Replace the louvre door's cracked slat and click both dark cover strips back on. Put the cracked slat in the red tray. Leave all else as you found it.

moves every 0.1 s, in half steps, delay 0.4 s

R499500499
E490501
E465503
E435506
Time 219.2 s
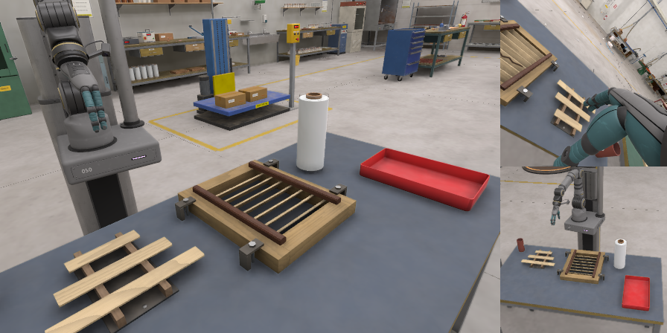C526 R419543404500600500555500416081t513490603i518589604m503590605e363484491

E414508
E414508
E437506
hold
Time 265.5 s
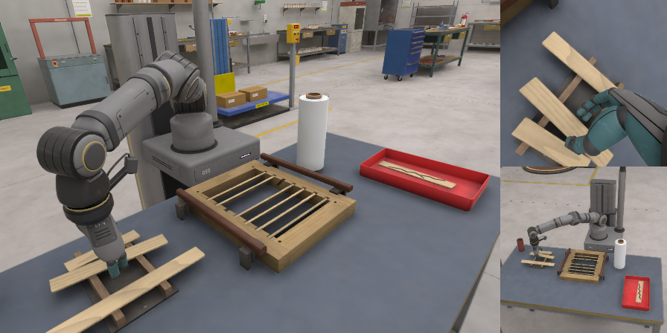C526 R435590356461574554543567440036t513515604i520563606m506564605e458526420

R490506515
hold
R497500505
hold
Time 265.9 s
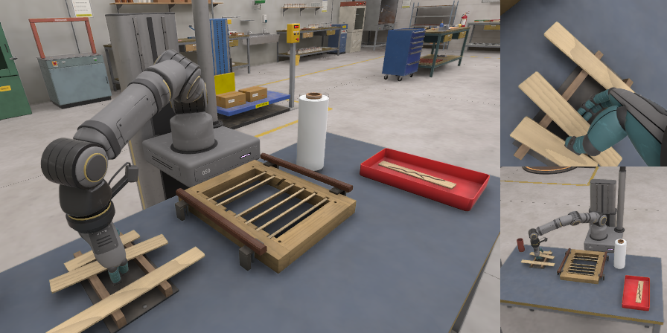C526 R434594357461574554543567440036t513515604i520563606m506564605e459525420

hold
hold
Rt500505500i500494500m500495500
R501498498
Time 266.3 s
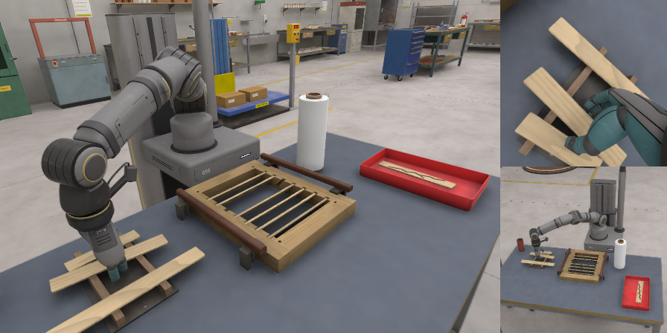C526 R433595359461574554544567440036t513515604i520563606m506564605e459524421

Rt500505500i500494500m500495500
R502496497t500504500i500494500m500495500
R502496497t500504500i500494500m500495500
R503494495t500504500i500493500m500495500
Rt500504500i500493500m500494500
R504496498t500504500i500493499m500494500
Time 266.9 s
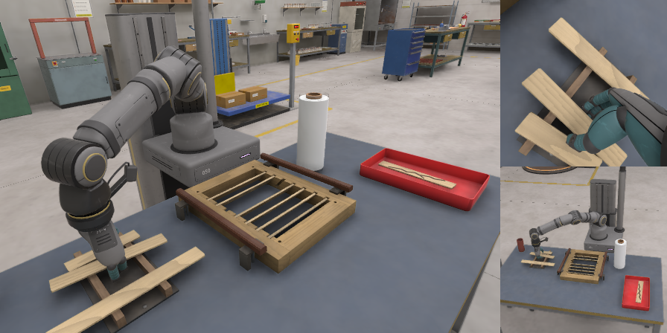C526 R433595359460574554544567440026t513520604i520558606m506559605e459524421

R504496498t500504500i500493499m500494500
Rt500504500i500493500m500494500
R501496498t500504500m500494500
Rt500505500m500494500
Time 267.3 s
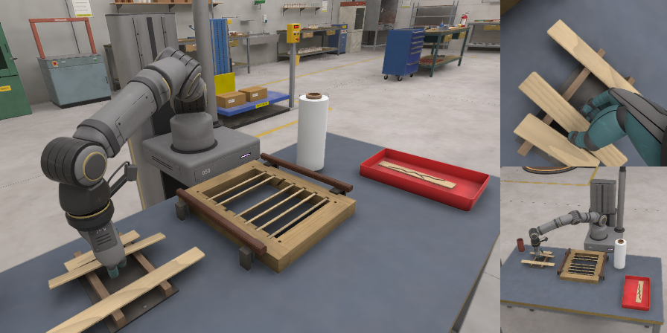C526 R433594358460574554544567440015t513524604i520550606m506553606e459524420

R501498498t500503499m500499499
Rt501507498i499496499m499498498
Rt501511496i498495498m499497497
R500500500m499496497
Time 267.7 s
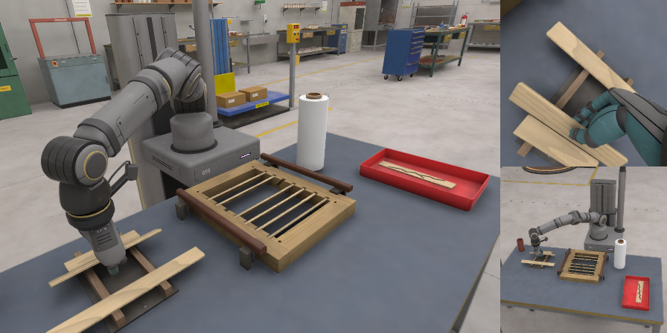C526 R434593358460574554544567440004t513528605i520544606m506546606e459524420

Rt501512496i498493497m500494497
R500496500t501511497m500494498
R500482500
R499464502
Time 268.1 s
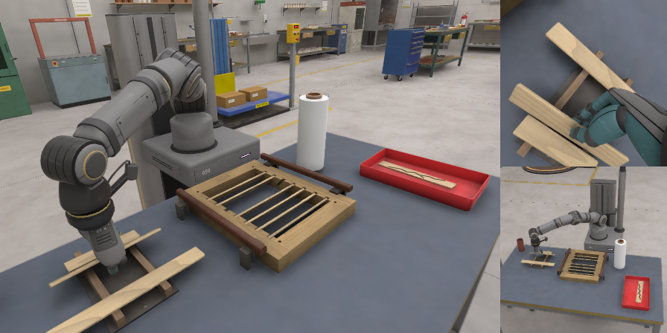C526 R434593358461574554544567440002t513529604i520543606m505545605e459524420

R495446504
R493438507
R492444509
R493456510
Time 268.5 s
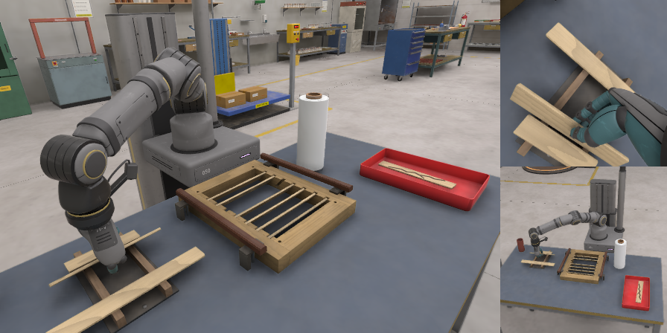C526 R434592358461574554544567440001t512529604i520542605m505544605e459524420

R496472507
hold
hold
hold
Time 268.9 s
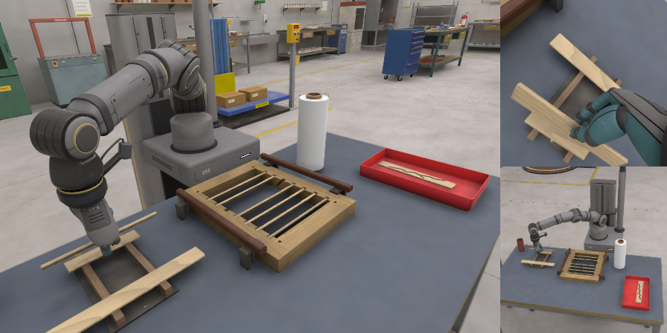C526 R433583359461574554544567440001t512529605i520542605m505544605e458520422

R500500500
hold
Rt502512496
R508492506e514494505
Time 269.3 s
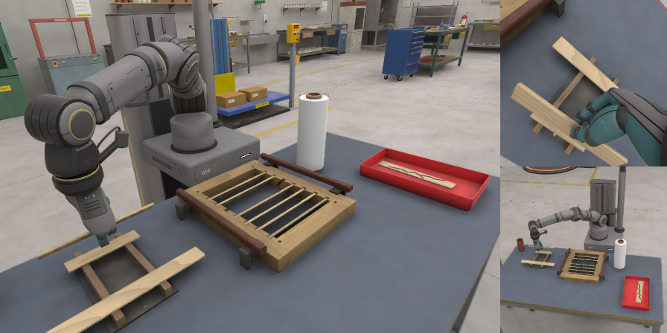C526 R432579360460574554544567440001t512529605i520542605m505544605e458518423

R525480517499500497500
R551468532498500496500
R576462549496502495500
R594468564496502495500
R606480572495500494500
R609492574496500492500
R610496573496500492500
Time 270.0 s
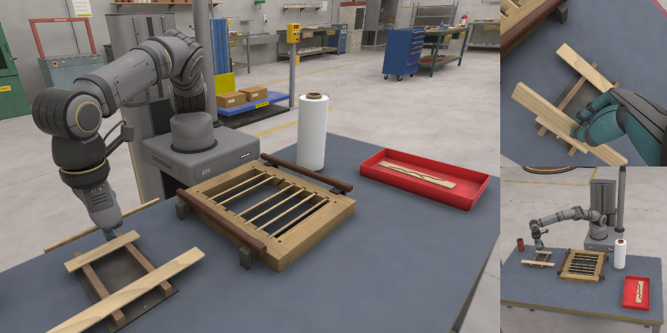C526 R435578361461575554544567440001t513529605i520542605m505544605e462514426

R610498573497502493500
R610498573497502493500e519462576
R610500573497500493500
R610500573496500492500
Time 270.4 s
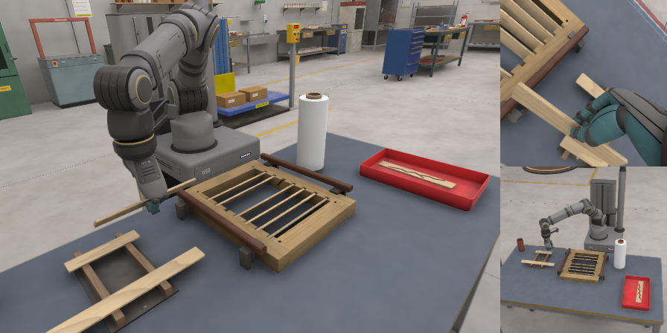C526 R454573374464578551546562437001t513529605i520542605m505544605e470502439

R609500571496500492500
R603500570496502492500
R591510562
R576522552
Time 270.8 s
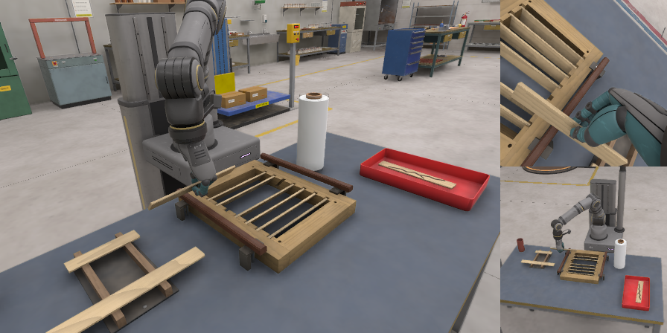C526 R473573387468581549548559435001t513529605i520542605m505544605e473494453

R564538541499500497500
R551552532
R539556524
R529550517
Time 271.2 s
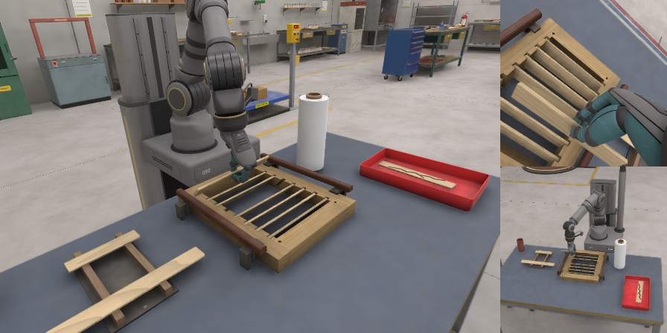C526 R492573399471583547550555433001t513529605i520542605m505544605e472490463

R519536511500500500500
R510518507
R503506502
hold
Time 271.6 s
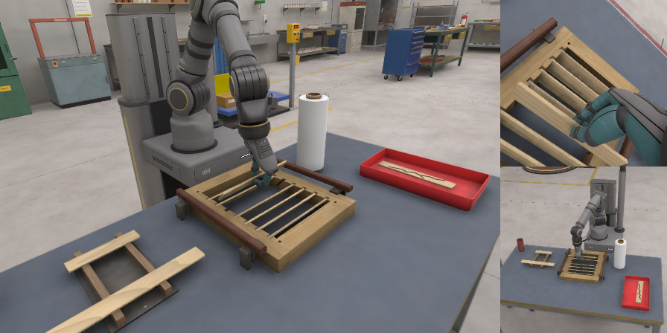C526 R502581406472584547551554433001t513529605i520542605m505544605e475491464

hold
R501508498
R501518498500498500500
R499516497
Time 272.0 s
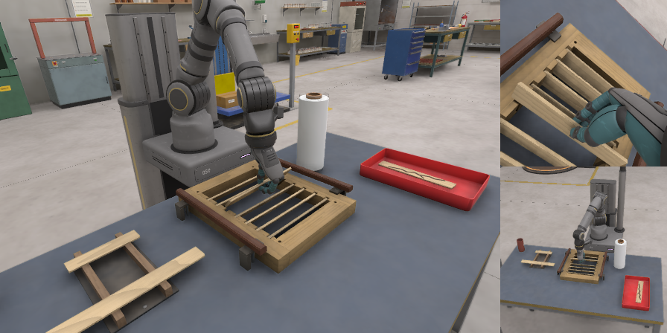C526 R504586407472584547551554433001t513529605i520542605m505544605e478492463

R497510498
R498506499498500503500
R500506500494500505500i498494498m500496498
R499508502
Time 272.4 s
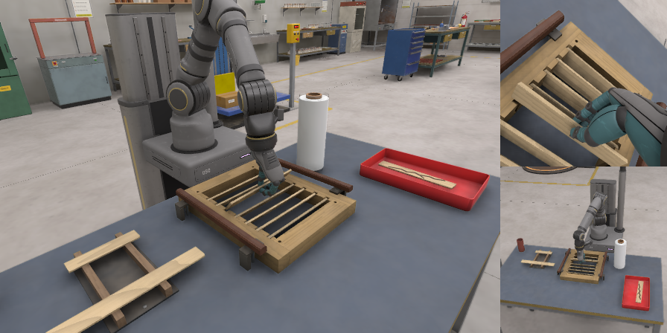C526 R505588407472584547551554434001t513529605i520542605m505544605e478492463

R498508503
hold
R499502502
hold
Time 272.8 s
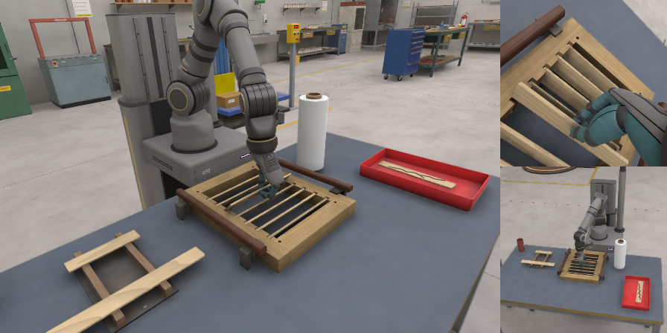C526 R504589407470584545550554432001t513529605i520542606m506544605e479493463

hold
hold
R494504501496502492500
R489508505490504483500
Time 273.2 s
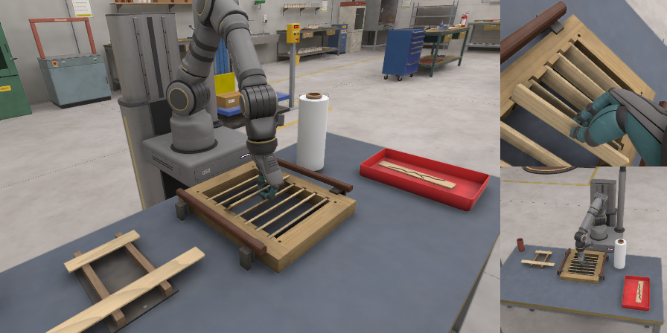C526 R504590408470584544550554432001t513529605i520542606m506544605e479492463

R485512512479504474500
R485514514473502469500
R485514514473502472500
R488514511477500477500
R489514509482500483500
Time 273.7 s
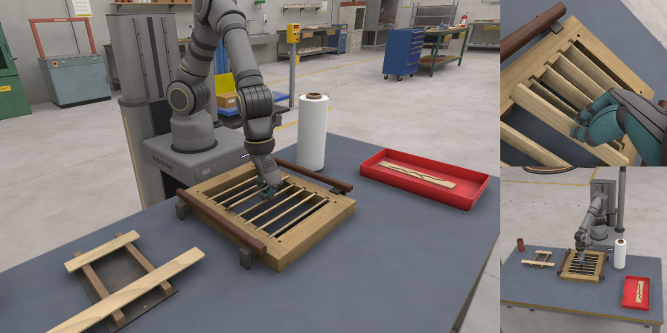C526 R503591408473587542552550430001t513529605i520542606m506544605e477491464

R489516509
Rt503514496i499495498
R496506502498500499500
hold
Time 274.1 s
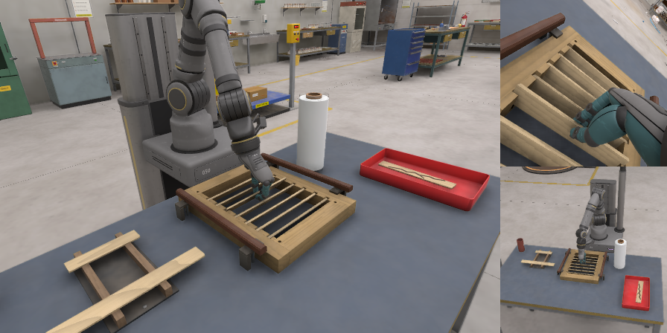C526 R501594410489595529558529424002t513529605i520542606m506544605e467487467

hold
Rt502512496i498492497
R501500498
hold
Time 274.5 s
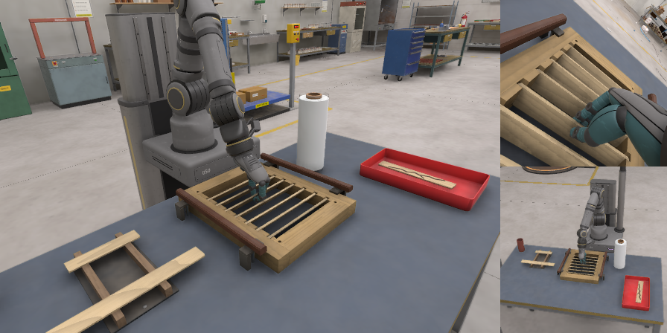C526 R500596411493597524559523422002t513529605i520543606m506544606e465486467

hold
hold
R504500501495500494500t501510497i498494498m499496498
R503502502489500488500t501504499i499497499m499498499
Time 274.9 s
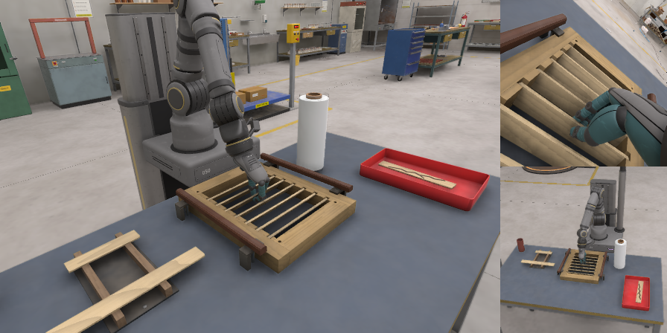C526 R500596411493597524559523422002t513530605i521543606m506545606e464486467

R503500502485500483500t500499500i499500500m500501500
R500498500484500484500i500501500
R503488495t501499500i500502500m501502500
R508476488t501499500i500502500m500503500
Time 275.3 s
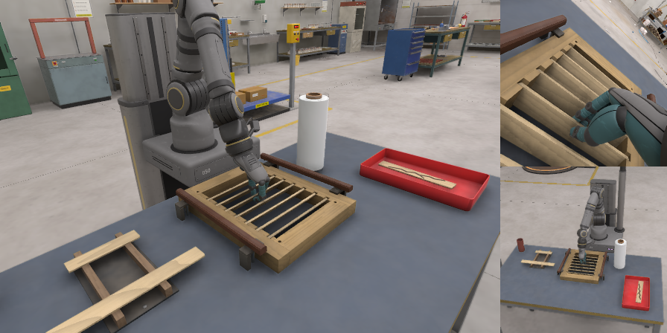C526 R500596411494597523559522422002t513530605i521544606m506545606e464486467

R513462485t500497500i500505500m500505500
R515456486t500493499i500513500m500509499
R510460490t500495499i499510499m500508499
R506468492t500499500i499505499m499505500
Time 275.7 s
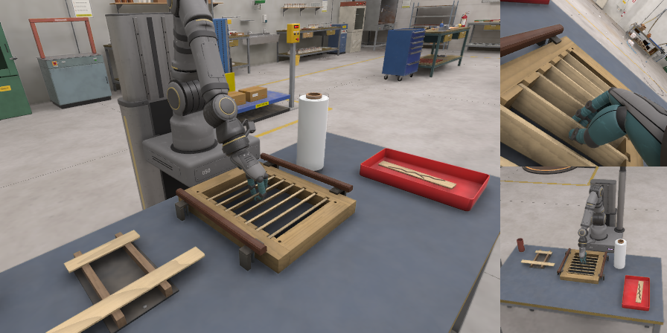C526 R500595411503599514560510421007t513526605i521546606m506547606e460486468

R503480495
hold
hold
hold
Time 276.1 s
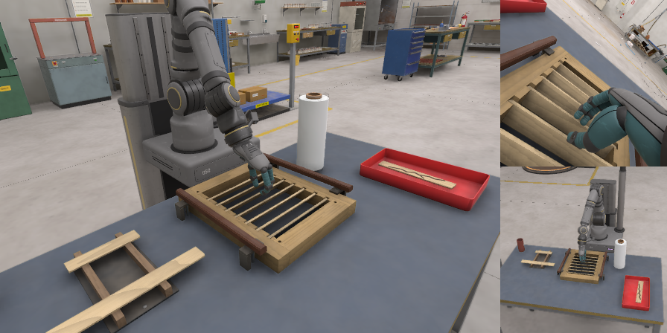C526 R503588409503599514560509421022t513521604i521556606m506555605e458485471

Rt499501500
R500500500500498500500t499498500i500502500m500502500
R498492499498490499500t500493500i500508500m500507500
R498482496498480499500t500487500i500513500m500513500
R492476490497470498500t500483500i500516500m500516500
R487474487497464498500t500482500i500517500m500517500
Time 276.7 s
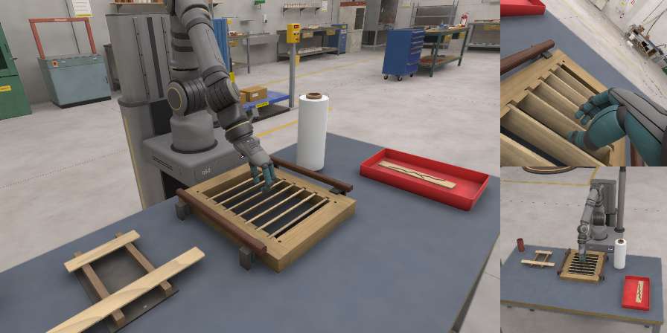C526 R503586409503599514560509421021t513523605i520556605m505556605e456484472

R486482485497460498500t500485500i500514500m500514500
R488488485497458498500
R487496484497456498500t500496499
R483498479497456498500
